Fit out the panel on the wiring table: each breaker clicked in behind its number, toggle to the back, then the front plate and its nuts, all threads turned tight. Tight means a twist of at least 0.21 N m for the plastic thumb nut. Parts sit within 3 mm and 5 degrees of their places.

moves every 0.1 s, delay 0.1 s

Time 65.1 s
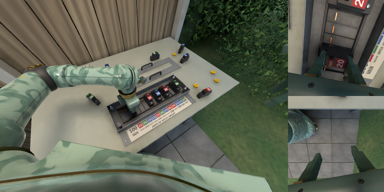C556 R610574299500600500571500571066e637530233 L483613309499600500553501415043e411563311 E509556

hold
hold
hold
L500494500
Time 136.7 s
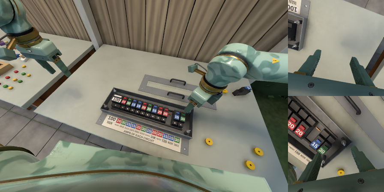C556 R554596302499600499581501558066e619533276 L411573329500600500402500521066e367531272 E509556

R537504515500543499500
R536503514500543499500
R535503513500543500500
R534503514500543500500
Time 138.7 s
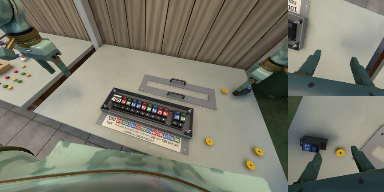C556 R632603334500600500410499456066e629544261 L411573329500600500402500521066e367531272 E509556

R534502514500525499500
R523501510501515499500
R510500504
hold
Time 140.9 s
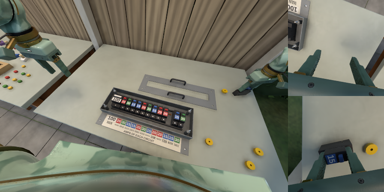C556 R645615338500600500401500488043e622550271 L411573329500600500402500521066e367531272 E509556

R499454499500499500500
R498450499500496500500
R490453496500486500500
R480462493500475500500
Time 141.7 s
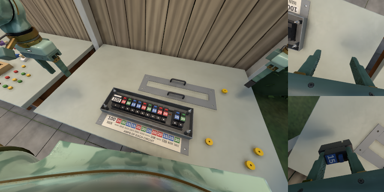C556 R632586333501600500419501441043e629536261 L411573329500600500402500521066e367531272 E509556

R458501486500456501500
R460500486499456500500
R461500486499455500500e501494497
R463500487500455501500
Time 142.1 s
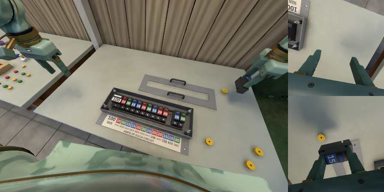C556 R613586327501600500473501404043e631536257 L411573329500600500402500521066e367531272 E509556

R463500487500455501500
R464500487500456500500
R465499488500456500500
R465499488499456500500
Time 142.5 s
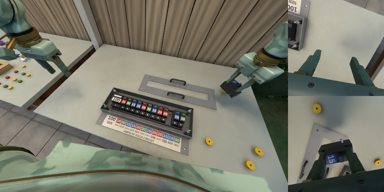C556 R598587321500600500540500408043e631534257 L411573329500600500402500521066e367531272 E509556

R466500488499457500500
R466500488500457501500
R465499488500456501500
R464499487500456500500
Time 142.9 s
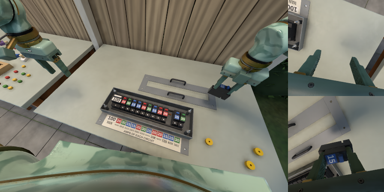C556 R583587316500600500588500453043e629533261 L411573329500600500402500521066e368531272 E509556

R463499486500456500500e490492516
R463499487499457500500e488490518
R462499487500456500500
R460500485500456500500
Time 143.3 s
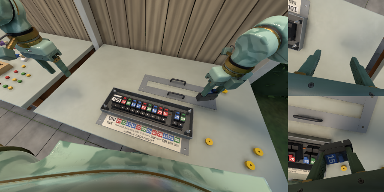C556 R567587310501600499598500519043e624530268 L411573329500600500402500521066e368531272 E509556

R457500485500457500500
R454499484499457501500
R452499483499460501500
R455501484500465500500
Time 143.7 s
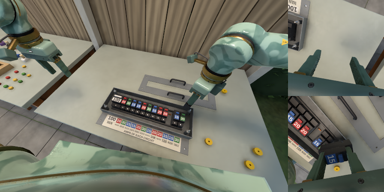C556 R548587304501600499565500576043e615527279 L411574329500600500402500521066e368531272 E509556

R466509488500475500500
R478517492500486501500
R490518496500494501500
R498514499
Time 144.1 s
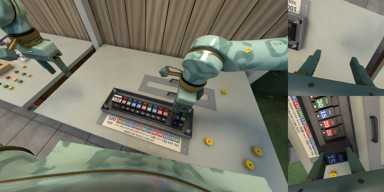C556 R533591298502600499531500595043e603528289 L411574329500600500402500521066e368531272 E509556

R500506500
R500501500
hold
hold
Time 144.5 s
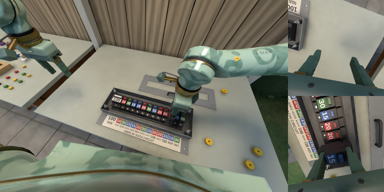C556 R532595298501600499529500596043e603530290 L411574329500600500402500521066e368531272 E509556

R500510499500501500500
R500521499
R501525499
R501524499
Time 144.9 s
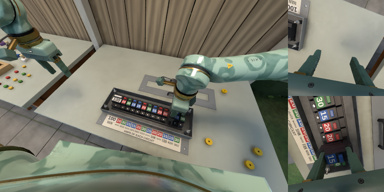C556 R532601298501600499530501595043e602533291 L411574329500600500402500521066e368531272 E509556

R500522499
R500518500500500500500
R500514500
R500511499
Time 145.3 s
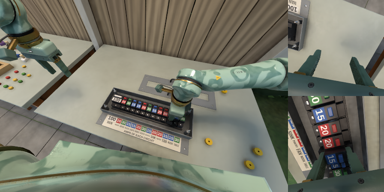C556 R532610298501600499530501595043e602539291 L411574329500600500402500521066e368531272 E509556

R500511499
R500511500
R500509500
R500511499
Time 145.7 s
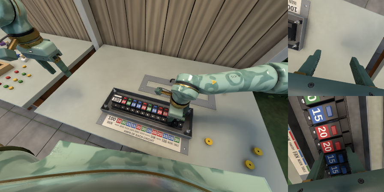C556 R532614298501600499530500595043e601542291 L411574329500600500402500521066e367531272 E509556

hold
hold
R500505499
R500500499
R500498499
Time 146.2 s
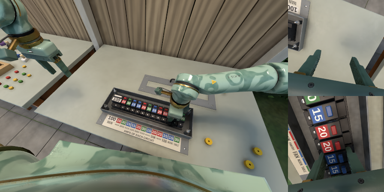C556 R532614298501600499530500595043e601542291 L411574329500600500402500521066e368531272 E509556

hold
hold
hold
R500498499499500500523
hold
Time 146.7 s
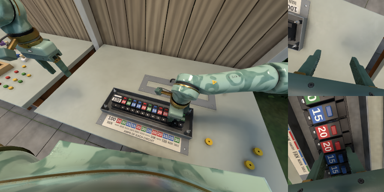C556 R532614298501600499530500595043e601542291 L411573329500600500402500521066e368531272 E509556

hold
R500500500
R500498500
R500484500
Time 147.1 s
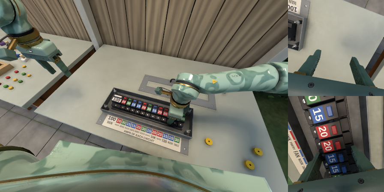C556 R532614298501600499530501595066e601542291 L411574329500600500402500521066e368531272 E509556

R502467501
R510455506501502500500
R521453514500503500497
R536466524500503500500
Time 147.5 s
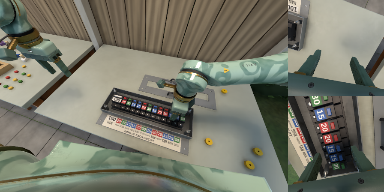C556 R534601299501600499531500595066e604534289 L411574329500600500402500521066e368531272 E509556

R547482531500504500500
R552492534500505500500
R554496536501505500500
R553498536501504500500
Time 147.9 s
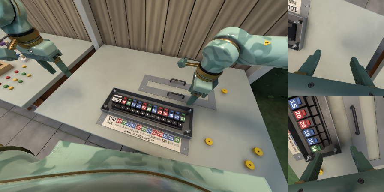C556 R552591312500600499537501593063e615527279 L411574329500600500402500521066e367531272 E509556

R553498536501504499497
R554498536501505499497
R553498536501504499500
R547498531501503499500
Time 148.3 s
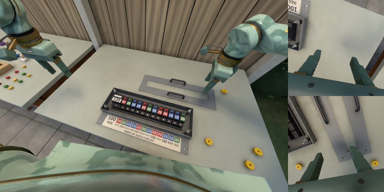C556 R575590328500600499543501590060e621527272 L411574329500600500402500521066e368531272 E509556

R537498525
R521499515501501499500
R507501505
R501501500
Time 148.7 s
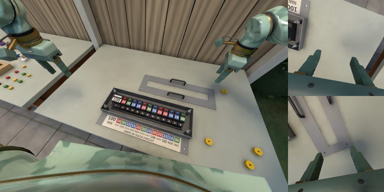C556 R591589339499600500546501589060e620527273 L411574329500600500402500521066e367531272 E509556

hold
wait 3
R500500500
hold
hold
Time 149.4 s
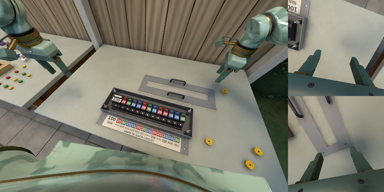C556 R591590339500600500546500589060e620527273 L411574329500600500402500521066e368531272 E509556

B500501501
B497506509
B491515522
B485523535
R495497498 B482529543
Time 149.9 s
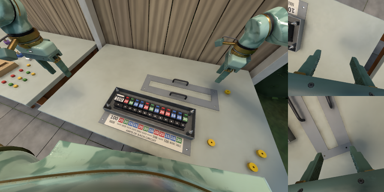C557 R591590339500600500546500589060e619527273 L411573329499600500402500521066e366531271 E509556

B482530545
B484525538
B489517526
B495507511
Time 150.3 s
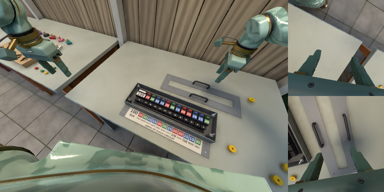C556 R591590339501600500546500589060e621527273 L411574329501600500402501521066e369531272 E509556

hold
hold
hold
hold
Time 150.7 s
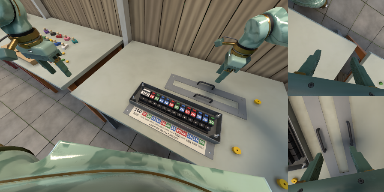C557 R591590339500600500546500589060e620527273 L411573329500600500402500521066e367531272 E509556

R498515500
R499532501
R500538502500499500500
R499534501
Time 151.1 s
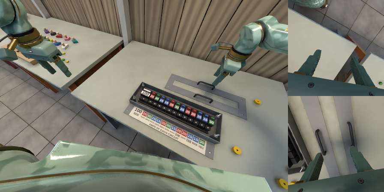C556 R590597339500600500546500589060e620530274 L411574329500600500402500521066e368531272 E509556

R499525499
R500515499
R500507500
hold
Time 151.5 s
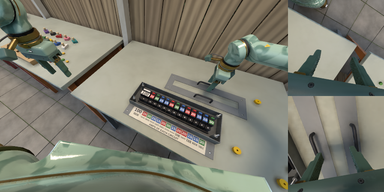C556 R590608339500600500545500589060e620536275 L411574329500600500402500521066e368531272 E509556

hold
hold
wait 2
R501499499
hold
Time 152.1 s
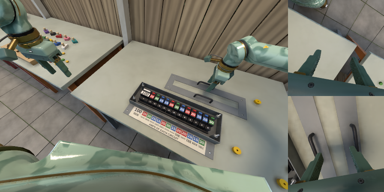C556 R590609340500600500545500589060e619536275 L411574329500600500402500521066e368531272 E509556

hold
hold
R500510498
R500520497500501500500
R501522498
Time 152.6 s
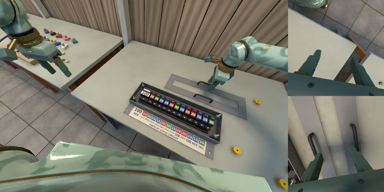C556 R591611339500600500545500589060e620537275 L411574329500600500402500521066e368531272 E509556

R500519499500500500540
R500511499500500500540
R500504500500500500540
R500502499500500500527
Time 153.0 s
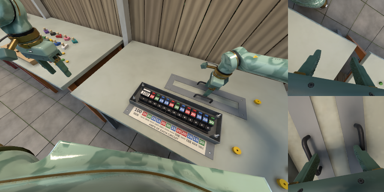C556 R591618339500600500546500589083e619541276 L411574329500600500402500521066e368531272 E509556

hold
hold
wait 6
R500488499
R500473499
